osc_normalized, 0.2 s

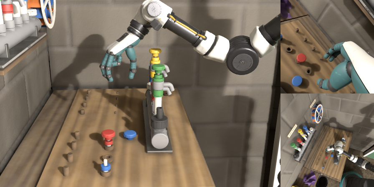R 593 -321 231, 0 1 -100, 95 32 1, 54, tips 15 12 124, 24 81 125, 6 81 125, -10 40 66, -21 39 60. Base. Camera 562 765 552, -3 -94 -33, -100 3 0

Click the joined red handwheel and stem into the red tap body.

[0.095, 0.158, -0.227, -0.002, 0.004, -0.174, -0.13, 0.000, 0.000, 0.000, 0.000, 0.000, 0.000, 0.000, 0.000, 0.000, 0.000, 0.000, 0.000, 0.000, 0.000, 0.000, 0.000, 0.000, 0.000]
